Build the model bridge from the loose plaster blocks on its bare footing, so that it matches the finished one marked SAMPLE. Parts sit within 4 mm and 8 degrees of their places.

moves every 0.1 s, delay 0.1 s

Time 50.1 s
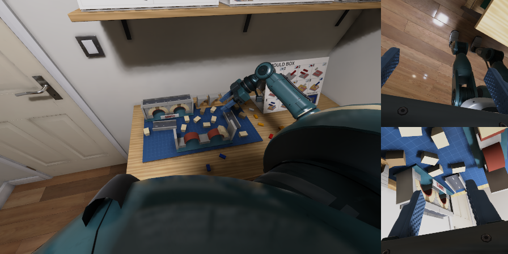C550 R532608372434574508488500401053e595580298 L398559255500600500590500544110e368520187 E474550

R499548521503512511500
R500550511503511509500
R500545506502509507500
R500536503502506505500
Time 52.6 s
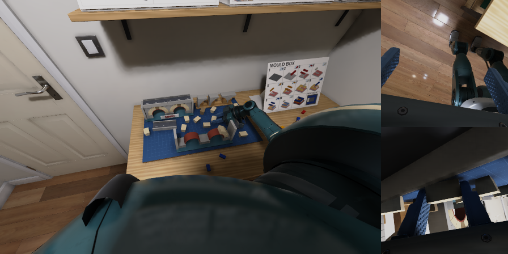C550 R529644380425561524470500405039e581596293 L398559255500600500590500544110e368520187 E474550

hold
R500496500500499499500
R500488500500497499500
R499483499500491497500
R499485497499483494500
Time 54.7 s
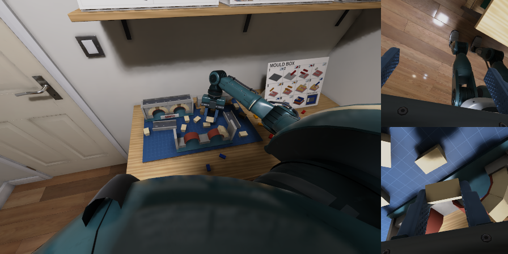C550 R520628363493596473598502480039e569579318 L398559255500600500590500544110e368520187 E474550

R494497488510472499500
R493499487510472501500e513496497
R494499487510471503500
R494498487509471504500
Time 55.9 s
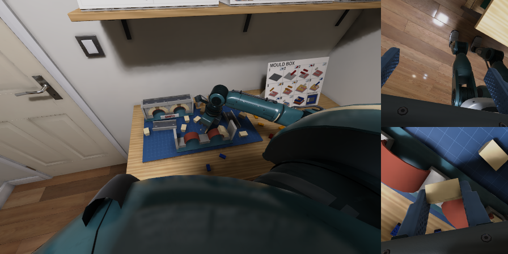C550 R511627346480598509542500591039e590574308 L398558255500600500590500544110e368520187 E474550

R495503491503472511500
R495504491501472511500
R496505493501473510500
R497506495500476509500
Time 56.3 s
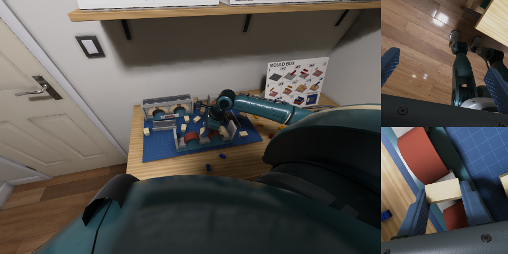C550 R509628343465594501506501600039e594572306 L398558255500600500590500544110e368520187 E474550

R499507497500482507500
R499507499500489505500
R499506499500494502500
hold
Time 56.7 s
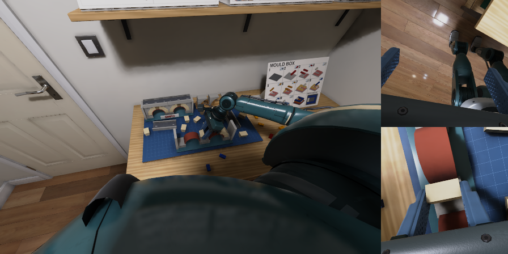C550 R509631342457590493483500599039e595572305 L398558255500600500590500544110e368520187 E474550

hold
hold
R500504501
R499509502501499499500
R499510501
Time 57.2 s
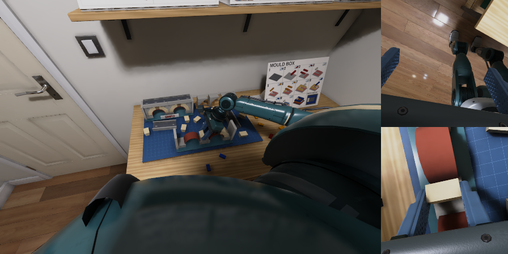C550 R509632342457590493482500598039e595572305 L398558255500600500590500544110e368520187 E474550

R499508500
R500506499
R500504500
hold
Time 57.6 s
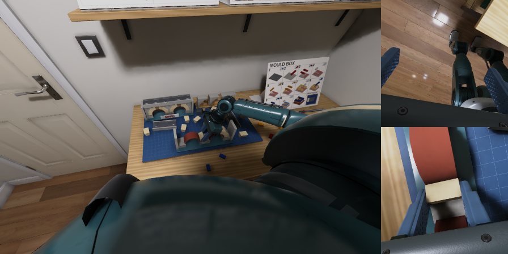C550 R508636342458591493481499598039e594574305 L398558255500600500590500544110e368520187 E474550

hold
hold
R500500500500500500514
hold
hold
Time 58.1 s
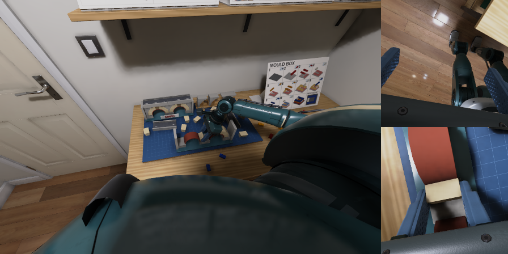C550 R508636342458591493481499598046e594574305 L398558255500600500590500544110e368520187 E474550

hold
R500495500
R500485500500501500500
R501473501500507500500
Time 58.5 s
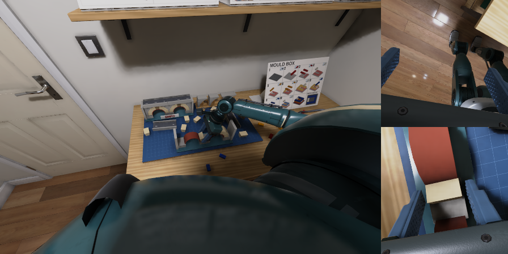C550 R508635342458591493481499598053e594574305 L398558255500600500590500544110e368520187 E474550

R502464502500516499500
R503463505500523499500
R503467509500527499500
R505476513500528498500
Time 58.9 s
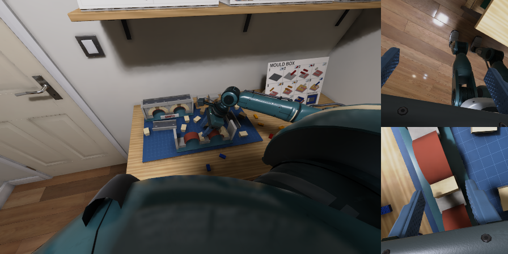C550 R509620344458591504507499600053e598567305 L398558255500600500590500544110e368520187 E474550

R506485516499529498500
R507494519499529499500
R507501520499529499500
R507508521499529499500
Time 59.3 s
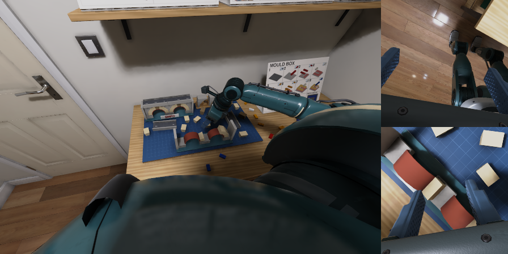C550 R512614350464592517543500590053e598566305 L398558255500600500590500544110e368520187 E474550

R508513522499528499500
R508517521499528499500
R507520520499529499500
R506522518499529499500
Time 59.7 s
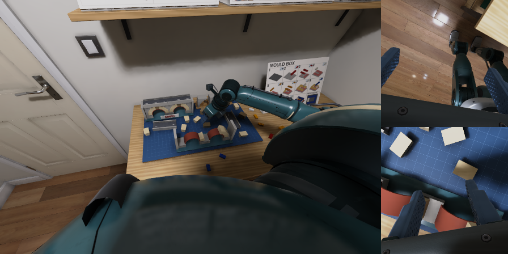C550 R515619359475593528576501565053e594571306 L398558255500600500590500544110e368520187 E474550

R506523515499529499500
R504521511499527499500
R502517507499523500500
R501513504499517500500
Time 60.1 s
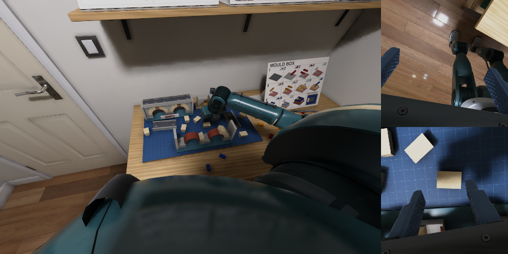C550 R517629366489594533596501528053e587579307 L398558255500600500590500544110e368520187 E474550

R501510502499512500500
R500507500500506500500
R500503500500502500500
hold
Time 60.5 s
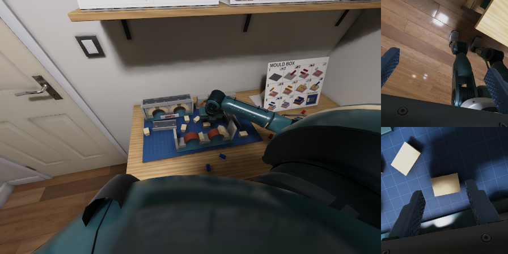C550 R518634367496594534600502509053e584583307 L398558255500600500590500544110e368520187 E474550

hold
hold
R500506501
R500513502
R500518502500500499500
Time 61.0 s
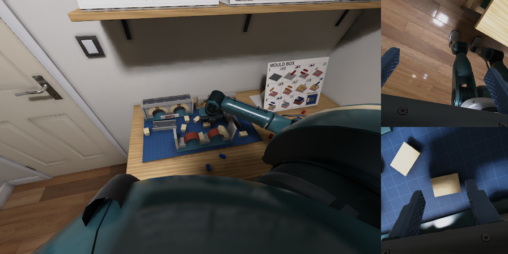C550 R517634367495594533600502509053e583583307 L398558255500600500590500544110e368520187 E474550

R500517502
R500514502
R500510502
R500506501
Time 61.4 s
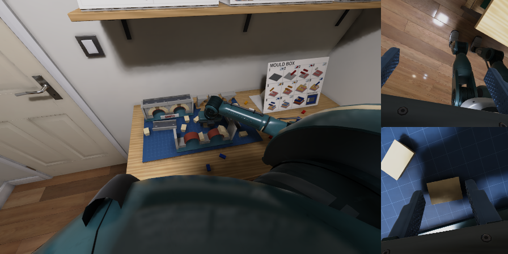C550 R517642368496594533600501509053e582585306 L398558255500600500590500544110e368520187 E474550

R500504501
hold
hold
R500500500
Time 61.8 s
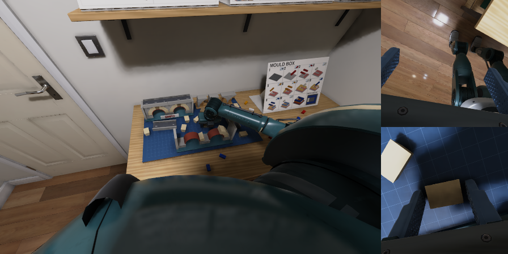C550 R517644368496594533600501509053e581586306 L398558255500600500590500544110e368520187 E474550

hold
R500500500500500500482
hold
hold
hold
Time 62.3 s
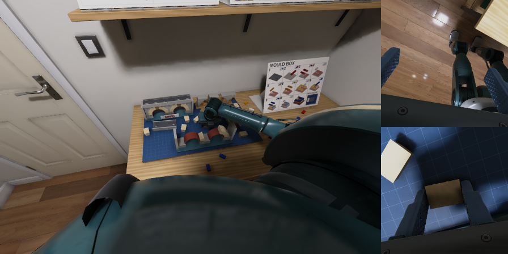C550 R517644368496594533600501509040e581586306 L398558255500600500590500544110e368520187 E474550

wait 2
R500499500
R500490499499502500500e502494504
R500481499497504500500
R499475496493511500500
